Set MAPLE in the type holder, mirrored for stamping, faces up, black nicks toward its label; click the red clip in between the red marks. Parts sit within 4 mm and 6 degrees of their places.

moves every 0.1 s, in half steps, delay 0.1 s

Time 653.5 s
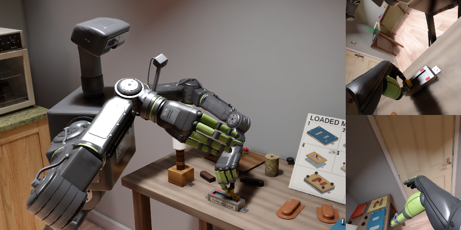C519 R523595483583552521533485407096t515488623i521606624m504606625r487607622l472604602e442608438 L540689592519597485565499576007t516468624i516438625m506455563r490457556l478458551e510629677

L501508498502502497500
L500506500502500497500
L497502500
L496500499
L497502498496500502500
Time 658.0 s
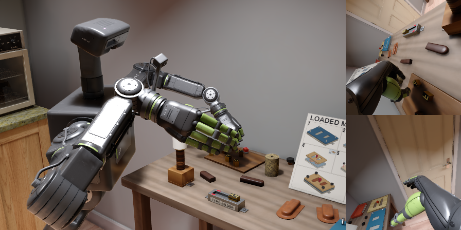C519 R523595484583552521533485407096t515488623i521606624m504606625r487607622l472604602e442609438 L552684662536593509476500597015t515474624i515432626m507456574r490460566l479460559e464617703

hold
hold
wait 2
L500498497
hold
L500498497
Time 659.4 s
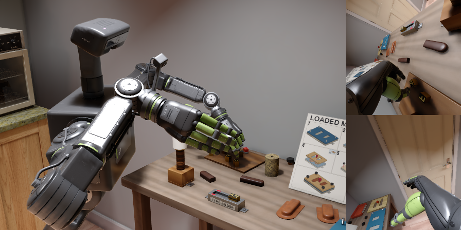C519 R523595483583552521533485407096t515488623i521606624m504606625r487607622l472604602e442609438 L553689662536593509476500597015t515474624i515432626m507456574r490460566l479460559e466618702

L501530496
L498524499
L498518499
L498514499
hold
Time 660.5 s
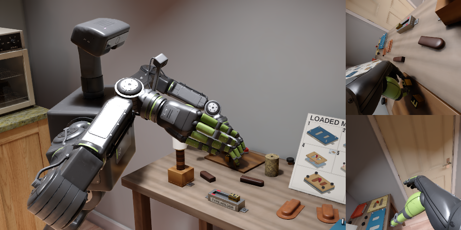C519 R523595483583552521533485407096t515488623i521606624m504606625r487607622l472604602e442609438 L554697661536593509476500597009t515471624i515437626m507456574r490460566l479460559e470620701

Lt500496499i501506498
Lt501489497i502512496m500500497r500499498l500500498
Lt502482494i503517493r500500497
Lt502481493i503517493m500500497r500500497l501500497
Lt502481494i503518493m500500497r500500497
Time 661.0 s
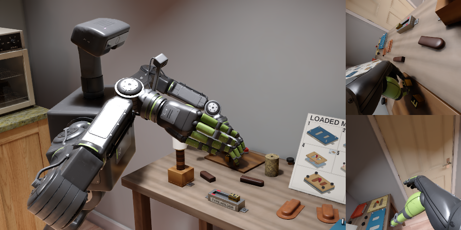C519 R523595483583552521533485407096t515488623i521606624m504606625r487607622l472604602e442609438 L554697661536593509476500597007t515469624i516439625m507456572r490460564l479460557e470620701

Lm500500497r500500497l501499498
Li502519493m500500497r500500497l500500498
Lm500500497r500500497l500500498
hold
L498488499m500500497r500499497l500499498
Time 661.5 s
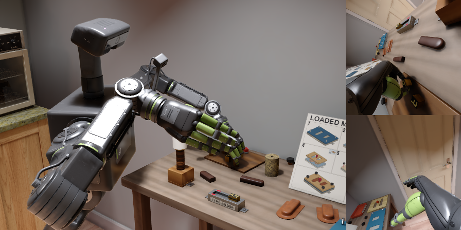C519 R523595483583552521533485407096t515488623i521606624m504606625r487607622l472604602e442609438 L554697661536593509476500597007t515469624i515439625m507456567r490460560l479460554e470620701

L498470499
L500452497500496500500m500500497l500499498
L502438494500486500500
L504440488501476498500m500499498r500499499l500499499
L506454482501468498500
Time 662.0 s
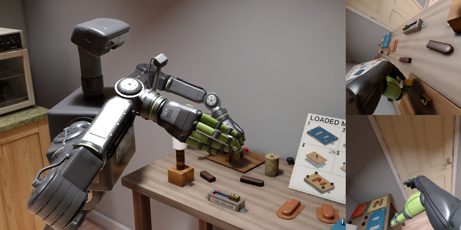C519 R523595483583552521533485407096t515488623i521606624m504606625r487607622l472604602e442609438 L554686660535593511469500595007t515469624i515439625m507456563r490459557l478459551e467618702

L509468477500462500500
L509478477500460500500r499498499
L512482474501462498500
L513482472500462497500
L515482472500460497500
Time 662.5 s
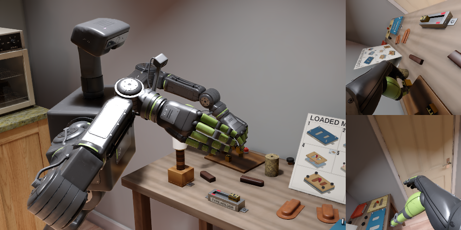C519 R523595483583552521533485407096t515488623i521606624m504606625r487607622l472604602e442609438 L557679654529593524436500577007t516469624i515439625m507455563r490457556l478458551e468618702

L515484472500460500500
L515486469500460500500
L515486466500460497500e552508486
L515488466500460497500e557506482
L515488466500460497500e561508477
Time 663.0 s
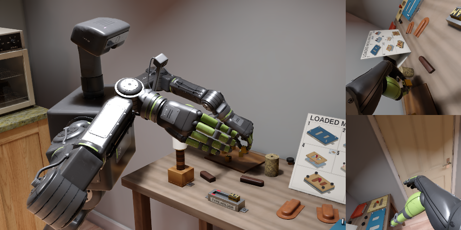C519 R523595483583552521533485407096t515488623i521606624m504606625r487607622l472604602e442608438 L560676647520592532415500552007t515469624i515439625m507455563r490457556l478458551e477620699

L513492465500460500500
L511492464500462500500
L510492463500462500500
L508494461500460500500
L506494460500460500500
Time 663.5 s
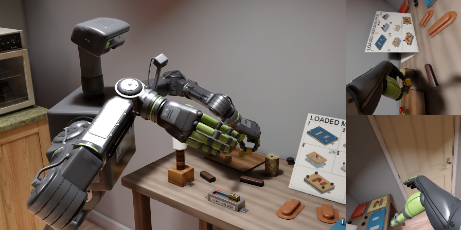C519 R523595483583553521533485407096t515488623i521606624m504606625r487607622l472604602e442608438 L564674637507592538402500518007t515469624i515439625m507455563r490457556l478458551e495624691

L505496462500462500500
L501496461502464501500
L499496460502462501500
L495496459500462500500e552504441
L490498459500462500500e548498441
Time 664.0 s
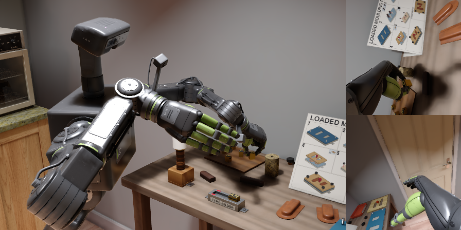C519 R523595483583552521533485407096t515488623i521606624m504606625r487607622l472604602e442608438 L565674627493592538402500482007t516469624i515439625m507455563r490457556l478458551e511627676

L484498457502462501500e547492435
L481498454502462501500e543484437
L474500451500462500500e541468433
L463502449500462500500e537448435
Re502500501 L451504445500464500500e533438430
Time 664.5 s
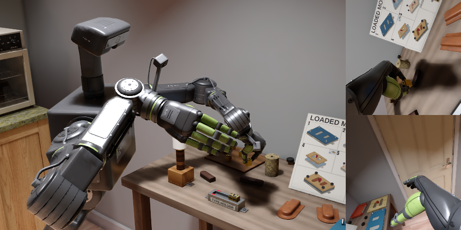C519 R523595483583552521533485407096t515488623i521606624m504606625r487607622l472604602e442608438 L559674615480592534414500449007t516469624i515439625m507455563r490457556l478458551e523624659

L435506440500462500500e528442424
L427512437500466500500e522456425
L424522438499474502500e518470424
L437532447499482502500e513476431
L459544461499490502500e508484437
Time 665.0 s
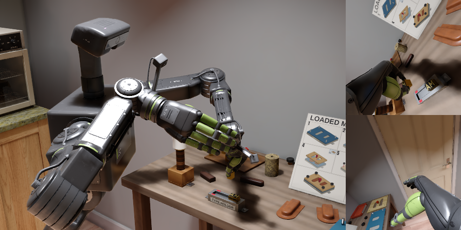C519 R523595483583552521533485407096t515488623i521606624m504606625r487607622l472604602e442608438 L540680598471592527434501425007t516469624i515439625m507455563r490457556l478458551e530609636

L478546476e505490449
L490538490e502488467
L496524499e501492478
L499510502
hold
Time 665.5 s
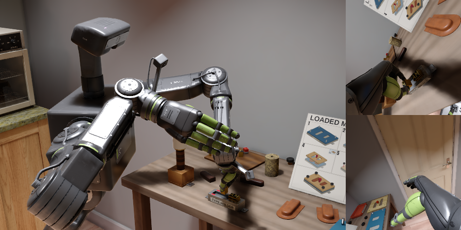C519 R523595483583552521533485407096t515488623i521606624m504606625r487607622l472604602e442608438 L537688594470592526436500424007t516469624i515439625m507455563r490457556l478458551e531607628

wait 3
L498498503
L498498506
hold
L499498504
hold
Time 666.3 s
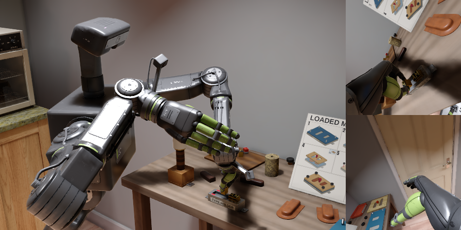C519 R523596483583552521533485407096t515488623i521606624m504606625r487607622l472604602e442608438 L537688595470592526435500424007t516469624i515439625m507455563r490457556l478458551e531607628

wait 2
L502500501499500502500
L504504501496500502500
L507506500496502502500
L509504501496502502500
L506504502496502502500
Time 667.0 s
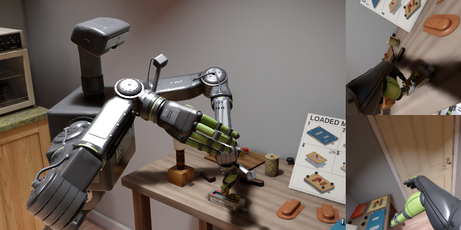C519 R523595483583552521533485407096t515488623i521606624m504606625r487607622l472604602e442608438 L538690594469592524435498424007t516469624i515439625m507455563r490457556l478458551e531608629

L504506501496502502500
L503508502496502502500
L502506504496500502500
L500504503
L500502503
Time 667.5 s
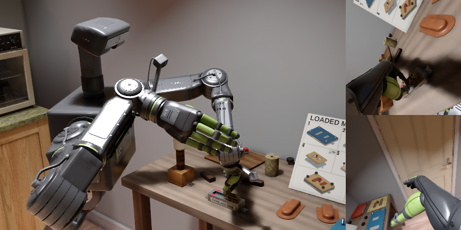C519 R523595483583552521533485407096t515488623i521606624m504606625r487607622l472604602e442608438 L540692594466592521434493425007t516469624i515439625m507455563r490457556l478458551e531609630

L499502502502500497500
L498504499506500495500
L497506498506500495500
L500506497505500496500
L500506497
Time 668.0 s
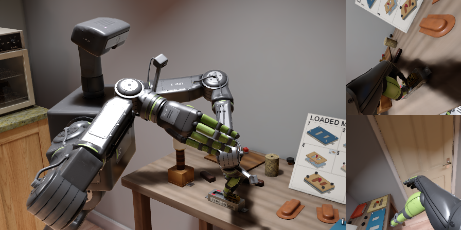C519 R523595483583552521533485407096t515488623i521606624m504606625r487607622l472604602e442608438 L540693594469592524434498425007t515469624i515439625m507455563r490457556l478458551e531610628

L500506500501500498500
L500504500
hold
hold
hold
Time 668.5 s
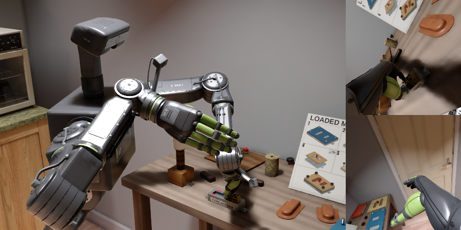C519 R523595483583552521533485407096t515488623i521606624m504606625r487607622l472604602e442608438 L541694594470592526434500425007t515469624i515439625m507455563r490457556l478458551e531611626

hold
L499498502500500500500
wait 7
Lt501485495i503515495
Lt500494499i501506499
Lt500501500i500499500
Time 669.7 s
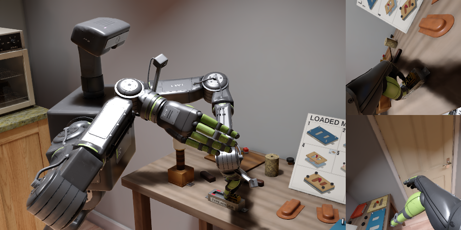C519 R523595483583552521533485407096t515488623i521606624m504606625r487607622l472604602e442608438 L541694594470592526434500425007t515469624i516439625m507455563r490457556l478458551e531611626

Lt500503500i499497500
Lt500505500i499495500
hold
Lt500502500i500497500
Li500498500m500500501r500501501l500500501
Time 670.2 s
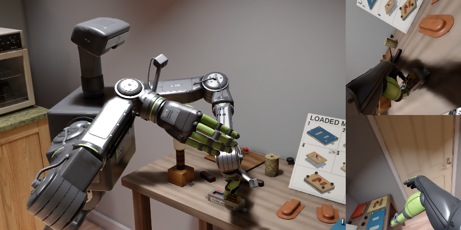C519 R523596483583552521533486407096t515488623i521606624m504606625r487607622l472604602e442608438 L541694593470592526434500425015t515474624i515434626m507455563r490457556l478458551e531611626

Lm500501505r500502504l501502503
Lm500501506r500501503l501503504
L498496503m500503506r500501506l500501504
L499484502m500502504l500501502
L500466503m499501504r500500504l500500502
L504444515r500500502
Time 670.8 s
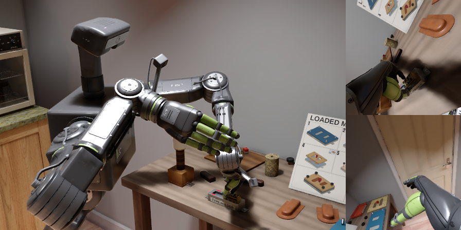C519 R523595483583552521533485407096t515488623i521606624m504606625r487607622l472604602e442608438 L541693594470592526434500425015t515475624i515432626m507458570r490459562l478460556e531611626

L507430535r500500502l501500502
L514434562498498499500m500499502r500500502
L520446586498496499500l501500502e477458582
L522462602498494499500r500501501e471468588
L524476606500492497500m500499501e467480590
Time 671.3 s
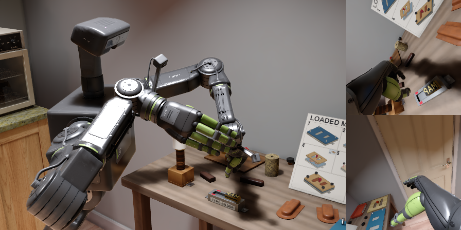C519 R523595483583552521533485407096t515488623i521606624m504606625r487607622l472604602e442608438 L544678605470592525435500424015t515475624i515432626m506457573r490459565l479461558e528600641

L523486608498490496500l500500501e463492589
L523490608498488496500e460498582
L523494608499486494500e458504578
L525496609497486493500e456506572
L524498611497484493500e454510568
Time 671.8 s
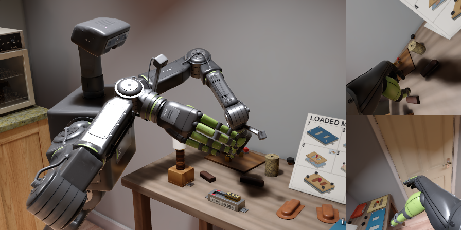C519 R523595483583552521533485407096t515488623i521606624m504606625r487607622l472604602e442608438 L551674633471594519443499418015t515474624i515432626m506456574r490460566l478461560e518598664

L521500611497480493500e454514560
L522504610497478490500e457516553
L522508607497478490500e459530550
L521514604497476490500e465536541
L519522597497476490500e471540533
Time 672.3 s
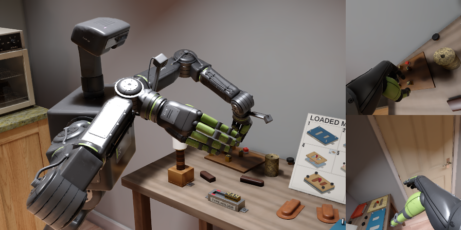C519 R523595483583552521533485407096t515488623i521606624m504606625r487607622l472604602e442608438 L558675662475596510459499409015t515474624i515432626m506456574r490460566l478461560e506602681

L514528579499482492500e483532520
L508534560500486493500e493524510
L505534534501492496500
L503530517
L499518504
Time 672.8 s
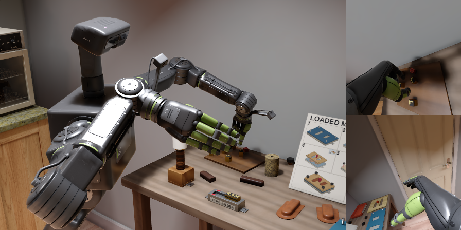C519 R523595484583552521533485407096t515488623i521606624m504606625r487607622l472604602e442608438 L562684681479598505474499403015t515474624i515432626m506456574r490460566l478461560e501610686

hold
L498498499
hold
hold
L498504506
L501510513501498498500
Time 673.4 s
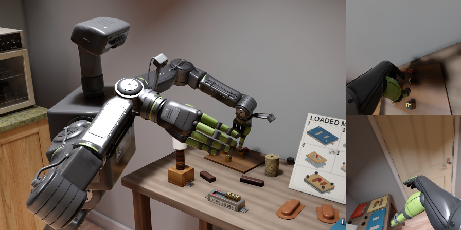C519 R523595483583552521533485407096t515488623i521606624m504606625r487607622l472604602e442608438 L562687682479598505474499403015t515474624i515432626m506456574r490460566l478461560e502611686

L501520516
L501526513
L500526507
L499524502
L498518499
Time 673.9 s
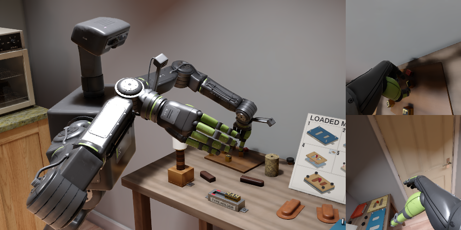C519 R523595483583552521533485407096t515488623i521606624m504606625r487607622l472604602e442608438 L563693685480598505475500403015t515474624i515432626m506456574r490460566l478461560e502613685

L498512499e499514502
L498506499
hold
hold
Lt500495500i500507499
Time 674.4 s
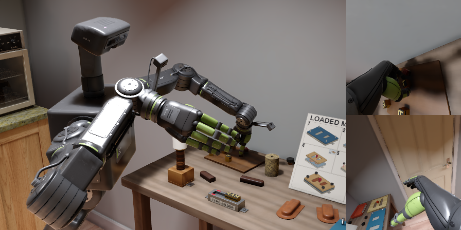C519 R523595483583552521533485407096t515488623i521606624m504606625r487607622l472604602e442608438 L563696685480598505475500403015t515474624i515432626m506456574r490460566l478461560e503616685

hold
Li501506500
Lt500496500i500502500
Lt501495499i501505499
Lt501488497i502512496m500500497r500500497l500500497
Lt502482494i503518493l501500497
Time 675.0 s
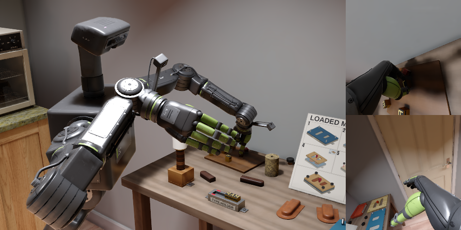C519 R523595483583552521533485407096t515488623i521606624m504606625r487607622l472604602e442608438 L563696685480598505475500403008t515470625i516438626m506456574r490460566l478461560e503616685

Lm500500497r500500497
Lt502481494i503518494m500500497r500500497l501499498
Lt501482494m500500497l501499498
Lm500500497r500500497l500500498
Li502518493m500500497r500500497l500500498
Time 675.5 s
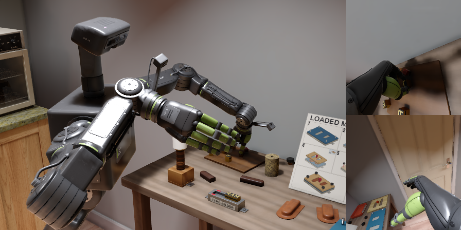C519 R523595483583552521533485407096t515488623i521606624m504606625r487607622l472604602e442608438 L563696685480598505475500403006t515469624i516439625m506456569r490460561l479460555e503616685

hold
L498498499t502482494m500500497r500499497l500499498
hold
Lm500500497l500499498
hold
L498496499m500499498r500499499l500499499
hold
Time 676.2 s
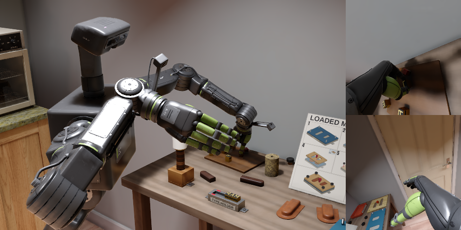C519 R523595483583552521533485407096t515488623i521606624m504606625r487607622l472604602e442608438 L563696685480598505475500403007t515469624i515439625m507456563r490459557l478458551e503616685

L498490499
L498472499r500498499
L498452496500504500500
L497438493500512500500
L497440490501522498500
L496454485501530498500
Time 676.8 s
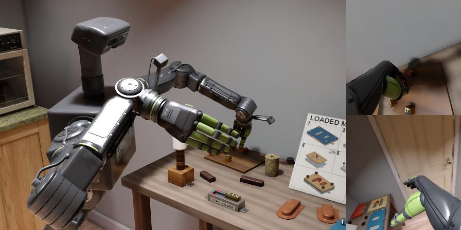C519 R523595483583552521533485407096t515488623i521606624m504606625r487607622l472604602e442608438 L563686684481598507469500405007t515469624i515439625m507455563r490457556l478458551e499613688

L497470480500536500500
L497478480500538500500
L498482482501538498500
L498486482501536498500
L498488482501536498500
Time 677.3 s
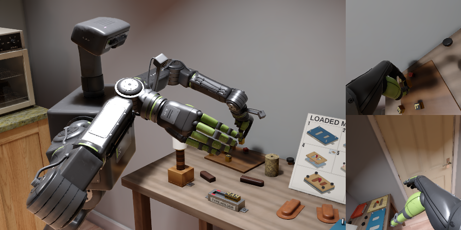C519 R523595483583552521533485407096t515488623i521606624m504606625r487607622l472604602e442608438 L563680680484598513441501419007t515469624i515439625m507455563r490457556l478458551e493612692

L498488482501538498500
L500488480501538498500
L498490479502538497500
L498490479504536498500
L497490480504536498500
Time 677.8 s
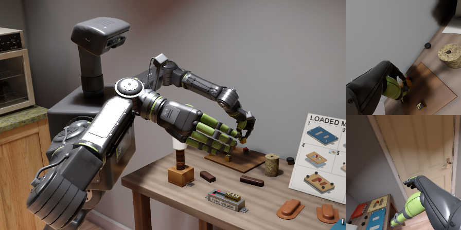C519 R523595483583552521533485407096t515488623i521606624m504606625r487607622l472604602e442608438 L563677674493598519415504447007t515469624i515439625m507455563r490457556l478458551e485614696

L498490482502536497500
L498492479502538497500
L498492479504538498500
L496492478504538498500
L498494476504536498500
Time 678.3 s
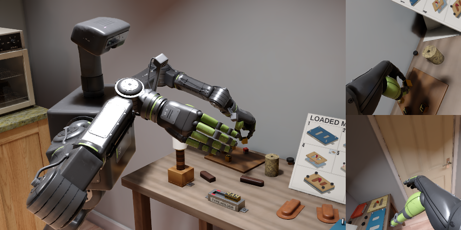C519 R523595483583553521533485407096t515488623i521606624m504606625r487607622l472604602e442608438 L564676669502597523403507477007t515469624i515439625m507455563r490457556l478458551e480615698

L498494479505536496500
L499494477505536496500
L498494476504536498500
L498494476504538498500
L498494476505538496500
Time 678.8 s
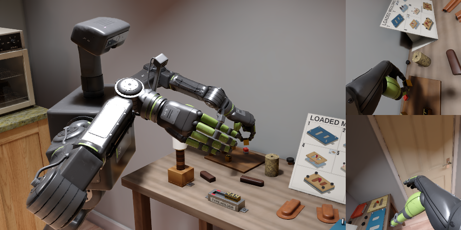C519 R523595483583552521533485407096t515488623i521606624m504606625r487607622l472604602e442608438 L564675663513596525401510511007t515469624i515439625m507455563r490457556l478458551e475617700

L495496476505536496500
L496496475506536499500
L496496475506536499500
L496496475507536497500
L496496475507538497500
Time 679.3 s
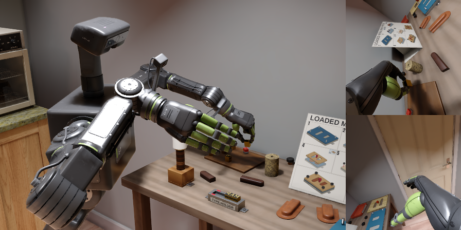C519 R523595483583552521533485407096t515488623i521606624m504606625r487607622l472604602e442608438 L564674656524594524412511545007t515469624i515439625m507455563r490457556l478458551e472618701

L496496475506538499500
L496498475506536499500
L496498472506538499500
L494498471506538502500
L492498470506538502500
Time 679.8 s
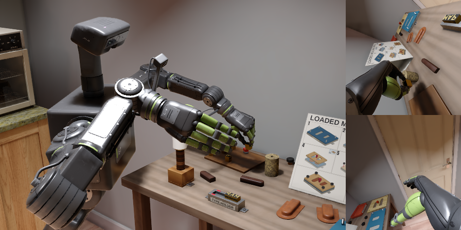C519 R523595483583552521533485407096t515488623i521606624m504606625r487607622l472604602e442608438 L563674649533592519433509573007t515469624i515439625m507455563r490457556l478458551e472618701

L492498470506538502500
L492496470506538502500
Re499500502 L489496470504538501500e519488494
L488498469504538501500
L489498470506538499500t503482494
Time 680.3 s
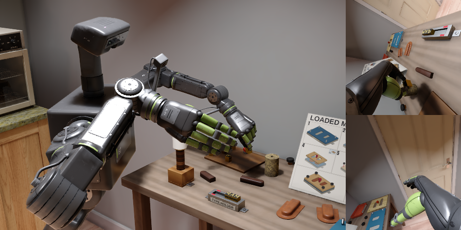C519 R523595483583553521533485407096t515488623i521606624m504606625r487607622l472604602e442608438 L561674640537592512462504593007t515469624i515439625m507455563r490457556l478458551e476616700

L485500467506538502500
L485498467506538502500
L483498465506538502500
L481498464503536502500
L478498462503538502500
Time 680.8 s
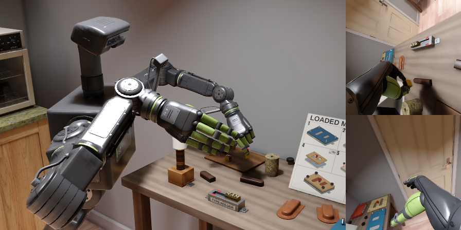C519 R523595483583552521533485407096t515488623i521606624m504606625r487607622l472604602e442608438 L558674632540592503497498600007t516469624i515439625m507455563r490457556l478458551e482614697

L475498462504538505500e532484483
L475498460503536507500
L472498457503536507500
L467500454503536510500
L462502450503534512500
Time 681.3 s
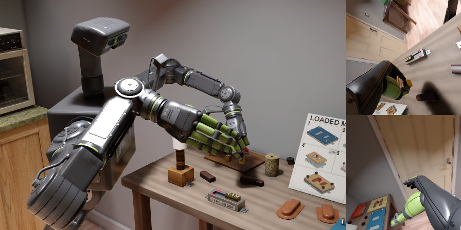C519 R523595483582553521533485407096t515488623i521606624m504606625r487607622l472604602e442609438 L552674621535594493531496595007t516469624i515439625m507455563r490457556l478458551e491611693

L455506443502534514500
L450512436502532514500
L449522431501528513500e550494462
L454530434500522510500
L468540452
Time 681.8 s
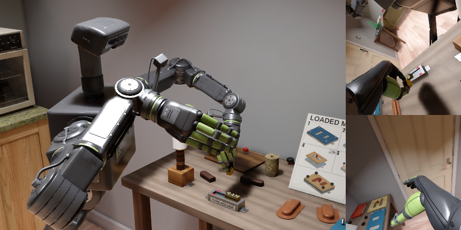C519 R523595483583552521533485407096t515488623i521606624m504606625r487607622l472604602e442608438 L539677605520597487559499581007t516469624i515439625m507455563r490457556l478458551e503610684

L482544470499504502500
L491536489
L496524499
L499510502
hold
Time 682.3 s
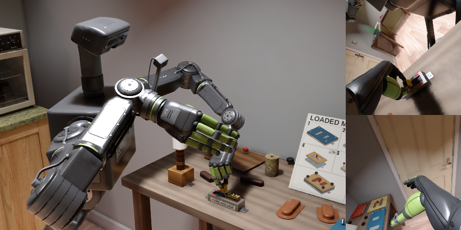C519 R523595483583552521533485407096t515488623i521606624m504606625r487607622l472604602e442608438 L534687597517598486563500578007t516469624i515439625m507455563r490457556l478458551e509613680

Lt500482494
hold
L497500500501500498500
L497504498504504495500
L497506498504506495500
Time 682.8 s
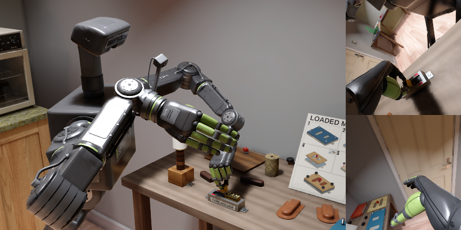C519 R523595483583552521533485407096t515488623i521606624m504606625r487607622l472604602e442608438 L535688597517598486563500578007t515469624i515439625m507455563r490457556l478458551e509613679

L497508498504506495500
L497510498504504495500
L496506499502502497500e508492489
L496504499e507492490
Le504498495
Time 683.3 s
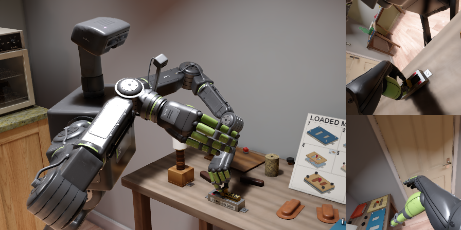C519 R523596483582553521533485407096t515488623i521606624m504606625r487607622l472604602e442609438 L534691597521597489566494575007t515469624i515439625m507455563r490457556l478458551e511612677

L498500499499500502500
L499504502495500504500
L500506503494500505500
L502506504494500505500
L502506501
